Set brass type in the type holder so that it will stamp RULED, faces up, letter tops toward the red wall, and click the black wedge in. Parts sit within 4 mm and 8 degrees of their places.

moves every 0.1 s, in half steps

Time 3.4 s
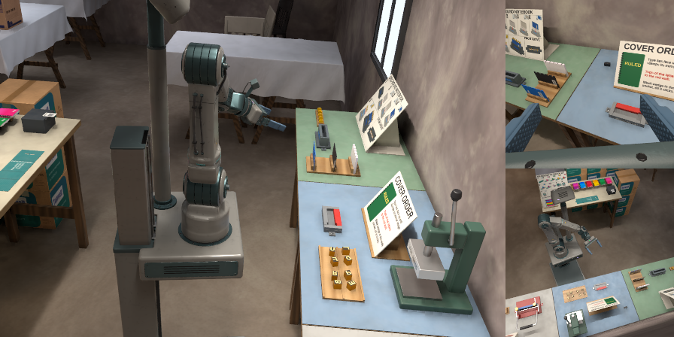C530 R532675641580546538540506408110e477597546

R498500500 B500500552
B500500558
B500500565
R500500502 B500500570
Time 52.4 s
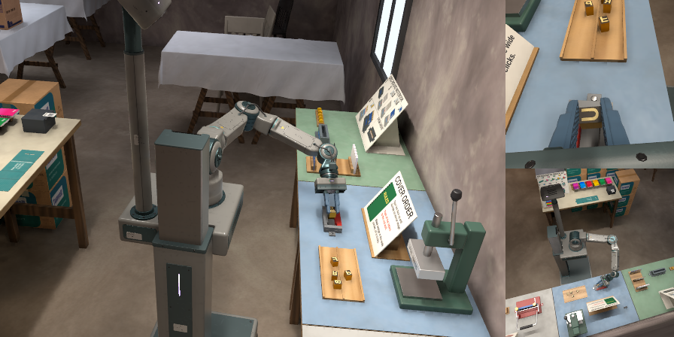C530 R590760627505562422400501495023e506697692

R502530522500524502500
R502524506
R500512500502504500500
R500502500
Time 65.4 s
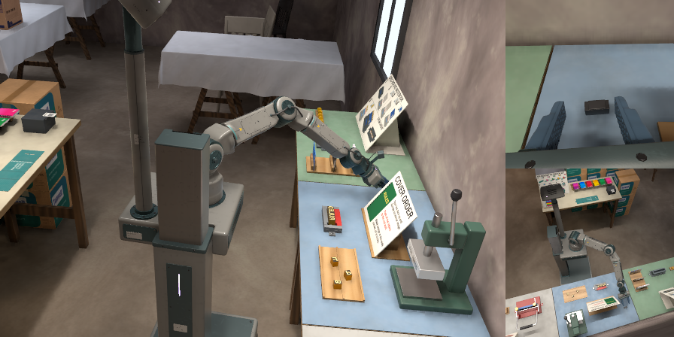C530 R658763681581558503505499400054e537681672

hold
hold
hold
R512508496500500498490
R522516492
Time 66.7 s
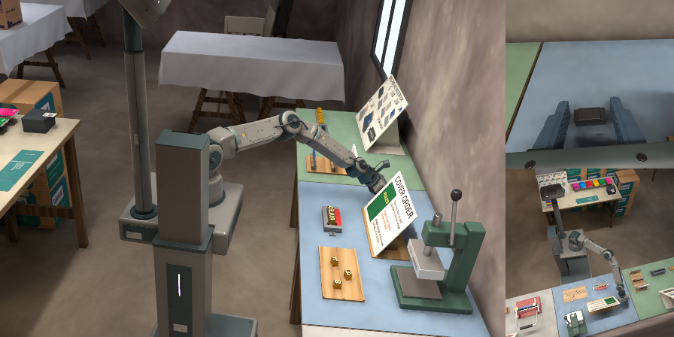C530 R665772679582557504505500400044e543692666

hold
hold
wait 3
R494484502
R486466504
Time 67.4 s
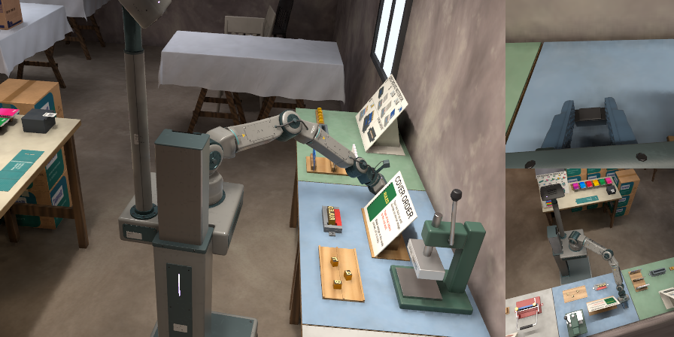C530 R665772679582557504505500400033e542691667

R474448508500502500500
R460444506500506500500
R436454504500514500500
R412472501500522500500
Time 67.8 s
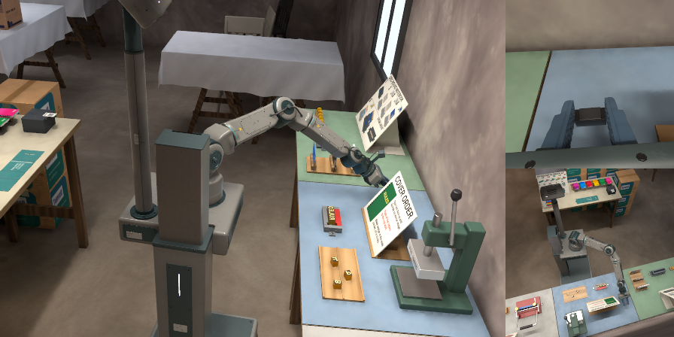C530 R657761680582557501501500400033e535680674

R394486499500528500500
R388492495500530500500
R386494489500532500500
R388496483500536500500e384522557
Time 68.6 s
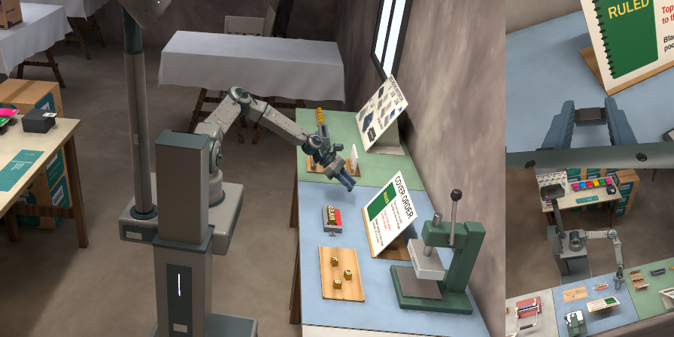C530 R614758671572557460451500413033e494684696

R436500412500564500500
R447502406500562502500e506530500
R455502402500562502500e526528496
R459502402498562500500e540522492
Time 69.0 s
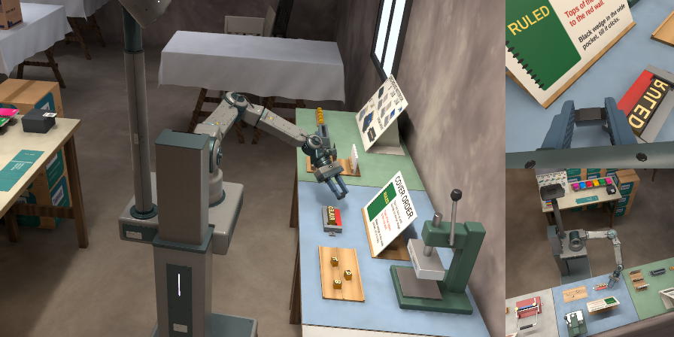C530 R604758655552557437423500436033e493690696

R461502402498564500500e552512488
R461502400498562502500e560512484
R463500404500560502500
R465504410500558500500
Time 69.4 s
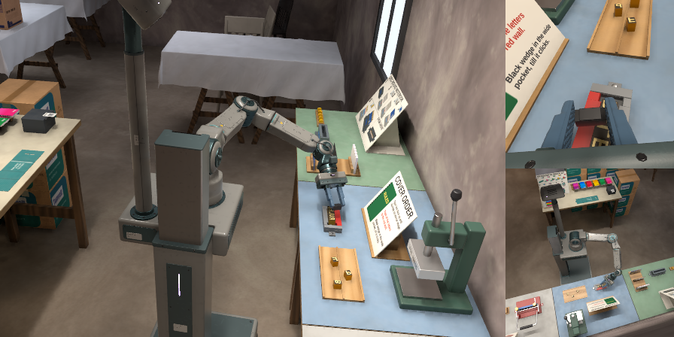C530 R595758633517557419402500479033e504692693

R472510426500548500500e556516476
R478520444500536500500e544522480
R486528470500520500500
R496530490
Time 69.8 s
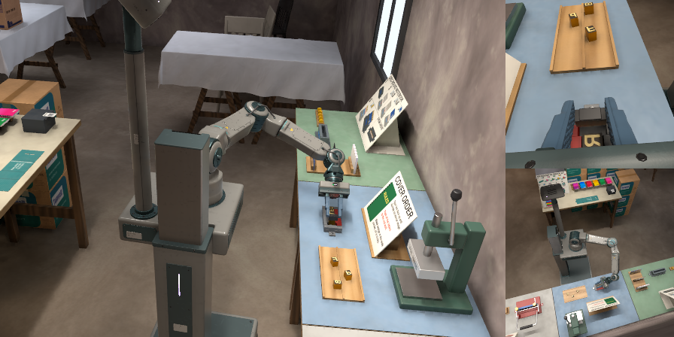C530 R590761621496557418400500506033e513695689

R500522500
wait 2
R500500500
hold
R500500502
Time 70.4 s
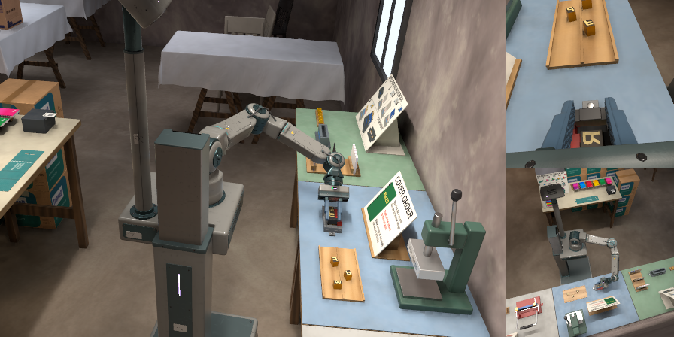C530 R590764622495557418400500506033e514697689

R500502506498498500500
R500504508
R500508506
R502508502498500500500
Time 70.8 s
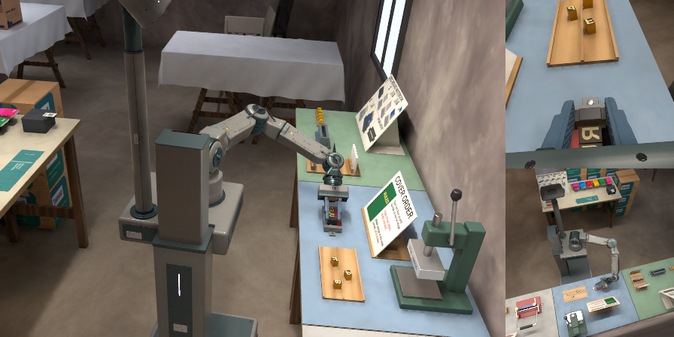C530 R590765623496556417400500505033e513697689

R502510500
R500510500
R500512500
R500512500
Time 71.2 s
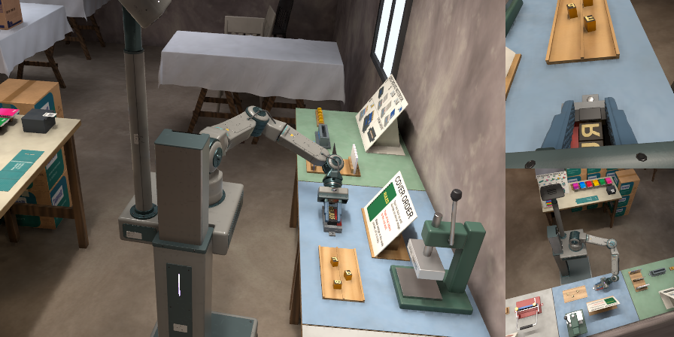C530 R590767623496555417400500505033e514699688

R500510500
R500508500
hold
hold
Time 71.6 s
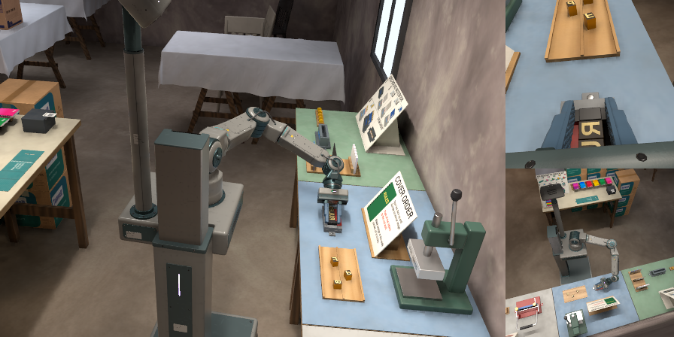C530 R590768623496555417400500505033e514700688

R500500500
hold
hold
hold
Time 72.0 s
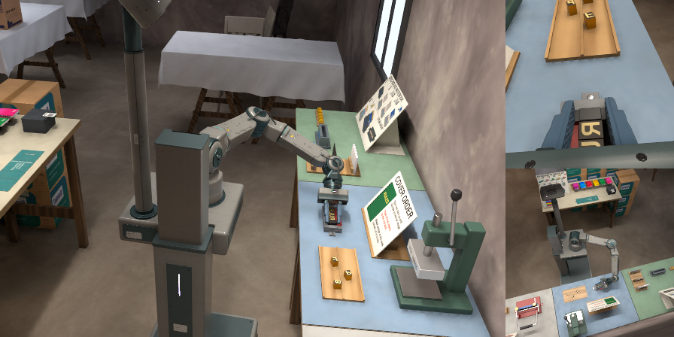C530 R590768623496555417400500505033e514700688

R500500500498500500514
R500500500498500500510
hold
R500488504502500500500
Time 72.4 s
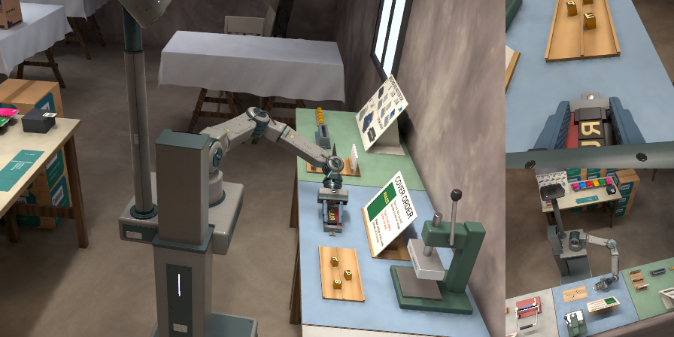C530 R590768623496555416400500505043e514700688

R500474508502500500537
R500460522
R500452536
R502448558
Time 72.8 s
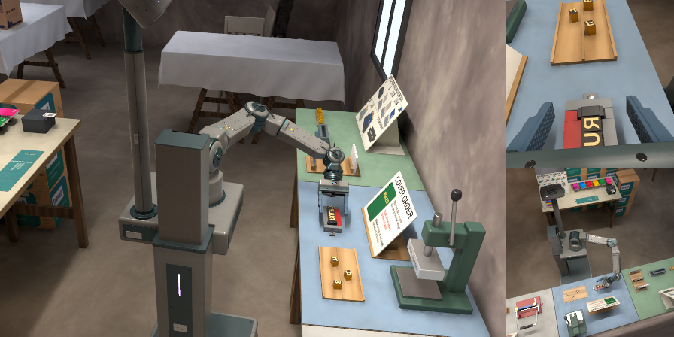C530 R591760628496556417400500505080e513695689

R502450572e488480510
R502454582e486484506
R502458582e492488504
R502464568e498490502
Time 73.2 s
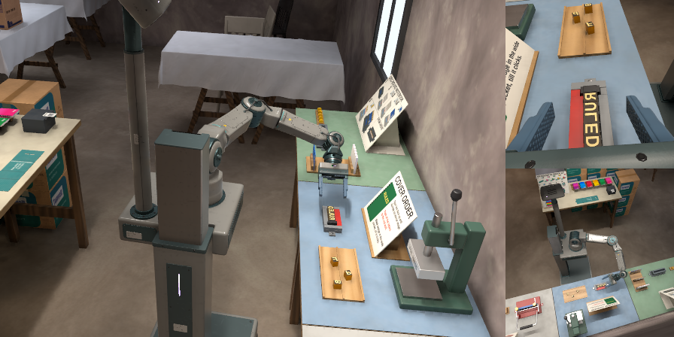C530 R591752642496556417400500505080e510691691

R502476546e502496500
R502488524e504492498
R500496510e502498500
hold
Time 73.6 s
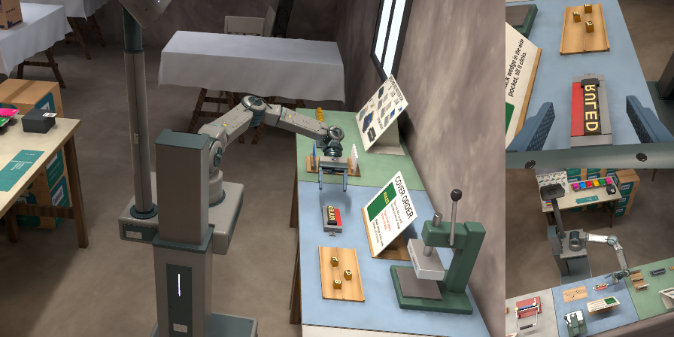C530 R592749649496555417400500505080e510690691

hold
hold
hold
hold
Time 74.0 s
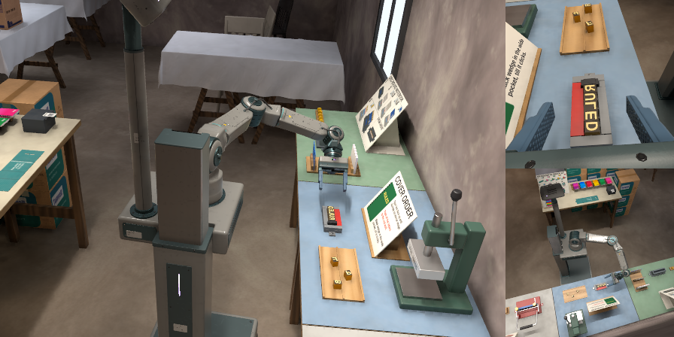C530 R591749649496555417400500505080e510690691

hold
hold
hold
hold
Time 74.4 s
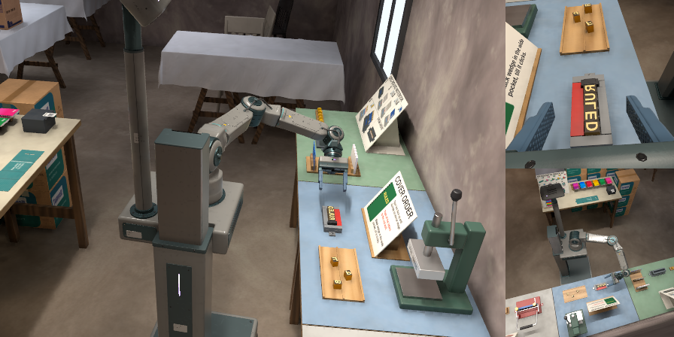C530 R591749649496555417400500505080e510690691

done
